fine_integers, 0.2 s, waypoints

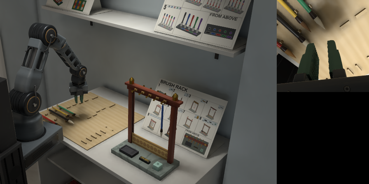R 453 -11 136, 6 9 -99, 70 -72 -2, 18. Base. Camera -915 -1003 986, 82 37 -43, 42 -91 2
45306,-1143,13574,-28520,-11572,-1313,1820,0,0,0

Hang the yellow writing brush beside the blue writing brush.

46125,2698,12064,-27182,-13086,-246,1820,0,-1,1
